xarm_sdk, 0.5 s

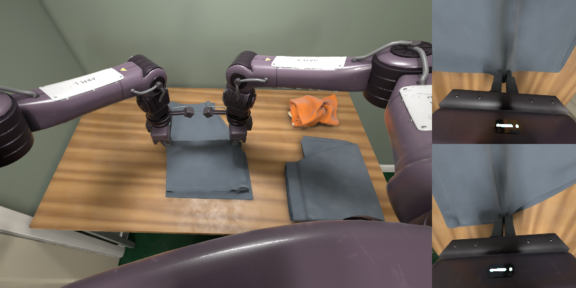R 497 -180 885, 0 0 -100, 98 -22 0, 4. L 547 41 885, 0 0 -100, -98 22 0, 8. Base. Head -14 57. Camera 125 -18 1494, 52 -13 -84, -25 -97 0
right.set_servo_cartesian([496.6, -180.1, 884.7, -180.0, 0.2, 77.4])
right.set_gripper_position(28)
left.set_servo_cartesian([547.2, 41.4, 885.4, 180.0, 0.1, -102.7])
left.set_gripper_position(64)
base.move(0.0, 0.0, 0.0)
head.move(-14.4, 57.3)

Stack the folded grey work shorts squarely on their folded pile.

right.set_servo_cartesian([496.3, -179.4, 877.8, -180.0, 0.1, 77.4])
right.set_gripper_position(136)
left.set_servo_cartesian([547.7, 42.0, 876.6, 180.1, 0.1, -102.8])
left.set_gripper_position(35)
head.move(-14.4, 57.2)
